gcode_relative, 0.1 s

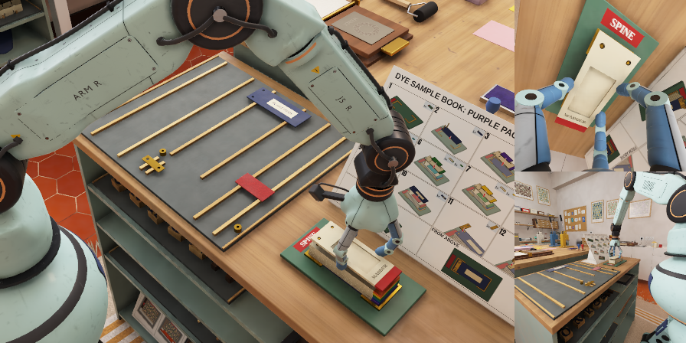R 440 -332 65, 1 1 -100, 100 0 1, 64, tips 0 -51 147, 29 18 147, -30 18 147. Base. Camera -174 -639 880, 53 48 -70, 70 -72 3

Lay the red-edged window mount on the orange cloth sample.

G91 G1 X0.0 Y0.0 Z-2.0 A0.0 B0.0 C0.2 S50.0
